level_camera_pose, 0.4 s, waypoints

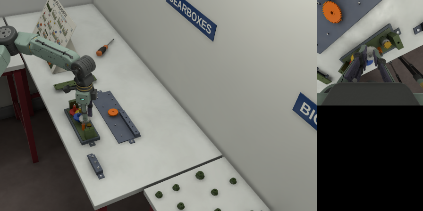R -209 1044 1098, 0 100 0, -10 0 -99, 18. Base. Camera 1921, 6 66 75, 100 -9 0
R448761525500600500490500401018 B500500500

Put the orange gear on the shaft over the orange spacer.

R448757524500600500490500401018
